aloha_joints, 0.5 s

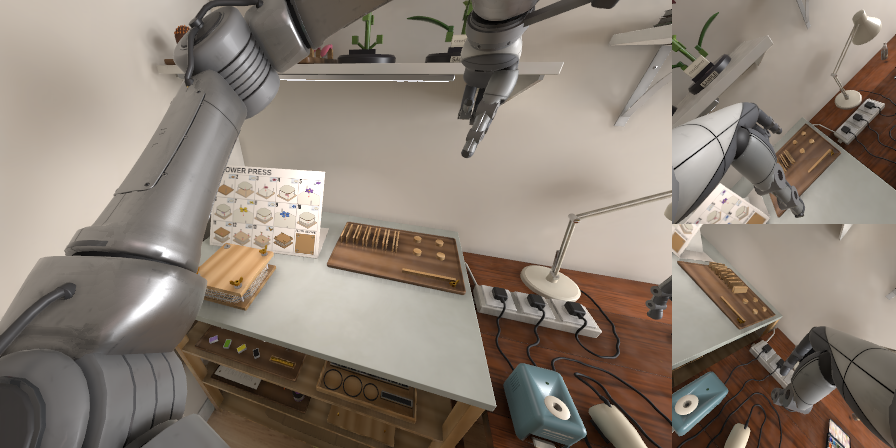R joints 63 87 -54 126 80 -54 30, 605 -298 218, 4 3 -100, 86 51 6, 12, tips 15 30 134, 16 71 136, 7 47 80, -11 43 71. L joints 115 51 -67 84 -93 94 -121, 603 50 459, 0 0 -100, -100 -1 0, 73, tips 9 10 133, 17 -111 135, 6 -47 81, -11 -43 72. Torso joints 691. Base. Head 31 33. Camera 132 44 561, 72 43 -55, 51 -86 0
[2.012, 0.891, -1.173, 1.463, -1.630, 1.641, -2.118, 0.70, 0.009, 0.010, 0.133, 0.017, -0.111, 0.135, 0.006, -0.047, 0.081, -0.011, -0.043, 0.072, 1.104, 1.515, -0.943, 2.194, 1.399, -0.936, 0.526, 0.12, 0.015, 0.030, 0.134, 0.016, 0.071, 0.136, 0.007, 0.047, 0.080, -0.011, 0.043, 0.071, 0.691, 0.000, 0.000, 0.000, 0.535, 0.574]

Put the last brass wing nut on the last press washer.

[1.953, 0.850, -1.253, 1.559, -1.774, 1.611, -1.836, 0.48, 0.011, -0.008, 0.134, 0.016, -0.096, 0.135, 0.006, -0.047, 0.081, -0.011, -0.043, 0.072, 1.104, 1.514, -0.943, 2.193, 1.400, -0.936, 0.525, 0.12, 0.015, 0.031, 0.134, 0.016, 0.070, 0.136, 0.007, 0.047, 0.080, -0.011, 0.043, 0.071, 0.691, 0.000, 0.000, 0.000, 0.534, 0.574]
